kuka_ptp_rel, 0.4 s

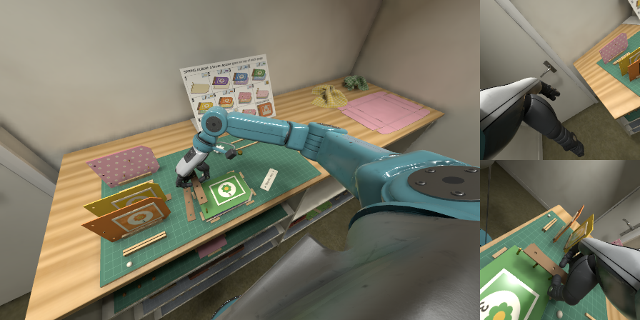R joints 62 40 -59 98 84 -70 -33, 479 -126 65, -3 -3 -100, 17 99 -3, 10, tips 18 29 107, 18 63 108, 6 45 63. L joints 25 83 33 123 92 -104 30, 361 417 363, 0 0 -100, -100 0 0, 96, tips 15 12 123, 21 -106 124, 4 -106 125. Torso joints 287. Base. Head -37 47. Camera 140 -48 521, 54 -41 -73, -60 -80 0

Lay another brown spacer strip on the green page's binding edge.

R: PTP_REL {A1 -3.33, A2 2.22, A3 0.02, A4 4.66, A5 -0.55, A6 2.20, A7 0.76}
R: GRIP(0.0)
